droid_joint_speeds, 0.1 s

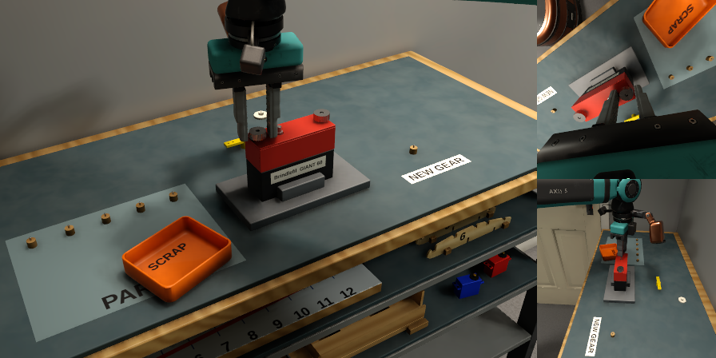R joints -39 13 80 0 86 53, 633 462 130, 0 1 -100, 24 97 1, 29. Camera 6 755 520, 74 -36 -56, -45 -89 -2

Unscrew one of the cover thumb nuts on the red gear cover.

[0.00, 0.02, -0.03, 0.00, 0.05, 2.02, 0.74]
